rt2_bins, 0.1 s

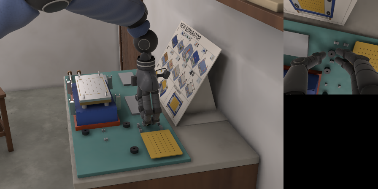R 790 -129 43, 0 0 -100, 18 -98 0, 27, tips 0 -25 176, 15 24 178, -15 24 178. Base. Camera 577 -1286 650, 15 90 -41, 98 -18 -2

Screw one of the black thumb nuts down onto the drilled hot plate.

0 128 128 126 128 128 128 210 128 128 128 128 128 128 128 128 128 128 128 128
